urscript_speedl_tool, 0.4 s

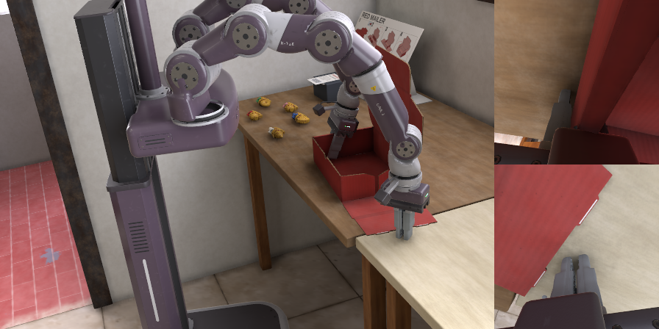R 274 742 1122, -1 100 1, 82 1 -57, 7. L 169 733 1566, -33 94 2, 15 7 -99, 16. Base. Camera 754, -5 43 90, 99 11 0

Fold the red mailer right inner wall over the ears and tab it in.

speedl(in_tool([0.014, -0.017, 0.002, 0.00, 0.00, 0.00]), a=5) # right
rq_move(232) # right
speedl(in_tool([0.001, 0.001, 0.000, 0.00, 0.00, 0.00]), a=5) # left
rq_move(221) # left
set_base([0.000, 0.000, 0.000])
